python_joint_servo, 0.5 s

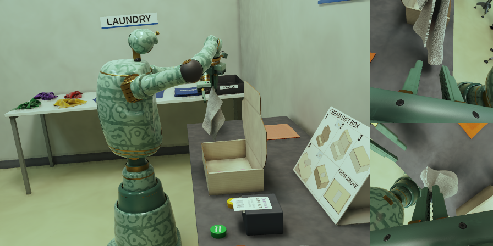R joints 114 35 -82 103 148 -110 51, 441 -95 315, 0 25 -97, 83 -54 -14, 6. L joints 86 49 -79 118 125 -56 -16, 419 37 216, -2 -79 -61, -100 2 1, 31. Torso joints 337. Base. Camera 269 -1857 638, 1 96 -27, 100 -3 -8
right.servo_j([1.983, 0.619, -1.426, 1.794, 2.585, -1.922, 0.884])
right.gripper.move(0.006)
left.servo_j([1.499, 0.851, -1.383, 2.052, 2.175, -0.981, -0.286])
left.gripper.move(0.031)
torso.move(0.337)
base.move(0.000, 0.000, 0.000)

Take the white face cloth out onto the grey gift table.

right.servo_j([1.985, 0.619, -1.426, 1.793, 2.587, -1.923, 0.884])
right.gripper.move(0.008)
left.servo_j([1.511, 0.752, -1.433, 1.976, 2.123, -0.940, -0.284])
left.gripper.move(0.028)
